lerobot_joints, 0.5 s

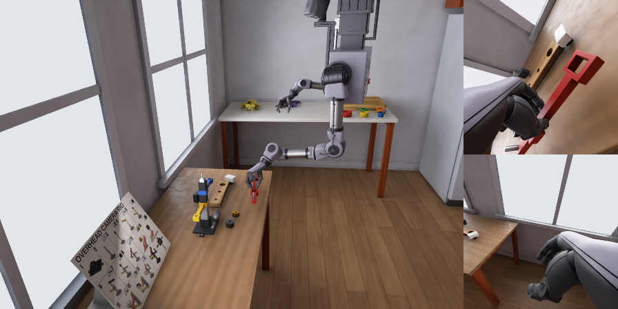R joints -5 56 116 74 -58 18, 460 -352 299, -8 46 -88, 99 17 0, 48, tips 15 16 124, 23 78 126, 5 79 125, -11 40 66, -27 38 59. L joints -9 0 90 -39 -56 27, 395 373 68, -15 40 -90, -94 -34 0, 9, tips 15 -35 123, 22 -60 125, 5 -60 125, -12 -42 56, -28 -40 51. Torso joints 654. Base. Camera -196 1803 897, 42 -83 -38, -90 -43 -5
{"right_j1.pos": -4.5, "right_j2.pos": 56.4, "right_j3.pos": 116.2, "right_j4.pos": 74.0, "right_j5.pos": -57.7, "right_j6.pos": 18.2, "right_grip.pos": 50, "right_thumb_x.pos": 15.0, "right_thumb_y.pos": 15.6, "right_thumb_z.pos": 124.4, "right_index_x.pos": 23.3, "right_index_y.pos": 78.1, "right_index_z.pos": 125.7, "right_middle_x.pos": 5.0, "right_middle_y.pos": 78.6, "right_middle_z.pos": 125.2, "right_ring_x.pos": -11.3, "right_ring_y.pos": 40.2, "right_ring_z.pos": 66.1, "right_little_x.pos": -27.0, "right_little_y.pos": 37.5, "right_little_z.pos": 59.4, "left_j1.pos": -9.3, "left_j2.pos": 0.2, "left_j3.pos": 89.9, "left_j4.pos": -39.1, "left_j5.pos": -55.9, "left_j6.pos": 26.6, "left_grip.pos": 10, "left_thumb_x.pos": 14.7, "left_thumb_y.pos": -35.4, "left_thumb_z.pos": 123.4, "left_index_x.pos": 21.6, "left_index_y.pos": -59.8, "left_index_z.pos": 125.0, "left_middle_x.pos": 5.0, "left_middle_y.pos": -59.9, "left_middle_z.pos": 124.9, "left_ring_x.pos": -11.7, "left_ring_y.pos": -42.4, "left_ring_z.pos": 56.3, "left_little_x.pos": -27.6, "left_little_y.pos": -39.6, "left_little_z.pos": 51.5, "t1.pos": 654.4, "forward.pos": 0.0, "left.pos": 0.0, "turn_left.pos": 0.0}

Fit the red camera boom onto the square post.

{"right_j1.pos": -4.6, "right_j2.pos": 56.3, "right_j3.pos": 116.3, "right_j4.pos": 73.9, "right_j5.pos": -57.7, "right_j6.pos": 18.3, "right_grip.pos": 50, "right_thumb_x.pos": 15.1, "right_thumb_y.pos": 15.5, "right_thumb_z.pos": 124.4, "right_index_x.pos": 23.8, "right_index_y.pos": 78.1, "right_index_z.pos": 125.7, "right_middle_x.pos": 5.0, "right_middle_y.pos": 78.7, "right_middle_z.pos": 125.2, "right_ring_x.pos": -11.4, "right_ring_y.pos": 40.3, "right_ring_z.pos": 65.6, "right_little_x.pos": -27.4, "right_little_y.pos": 37.9, "right_little_z.pos": 59.0, "left_j1.pos": -9.4, "left_j2.pos": 0.3, "left_j3.pos": 90.0, "left_j4.pos": -39.1, "left_j5.pos": -55.9, "left_j6.pos": 26.6, "left_grip.pos": 0, "left_thumb_x.pos": 20.2, "left_thumb_y.pos": -73.3, "left_thumb_z.pos": 102.7, "left_index_x.pos": 19.6, "left_index_y.pos": -37.9, "left_index_z.pos": 115.0, "left_middle_x.pos": 5.0, "left_middle_y.pos": -40.6, "left_middle_z.pos": 114.1, "left_ring_x.pos": -11.6, "left_ring_y.pos": -42.4, "left_ring_z.pos": 56.2, "left_little_x.pos": -27.4, "left_little_y.pos": -39.7, "left_little_z.pos": 51.4, "t1.pos": 654.4, "forward.pos": 36.0, "left.pos": 56.7, "turn_left.pos": 7.7}
